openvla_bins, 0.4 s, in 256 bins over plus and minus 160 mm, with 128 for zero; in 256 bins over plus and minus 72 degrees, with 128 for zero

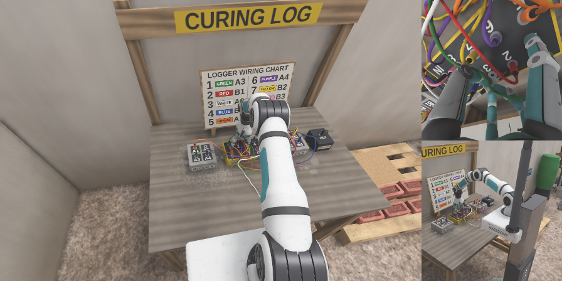R 204 -7 1162, 12 62 78, -18 -75 63, 8, tips 0 -12 133, 89 -29 145, 6 8 130, -8 12 134, -89 -29 145. Base. Camera 976, 0 -64 -76

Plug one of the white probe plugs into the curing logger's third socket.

128 128 128 128 128 128 0 128 129 128 128 128 128 128 127 128 128 128 128 128 128 128 128 128 128
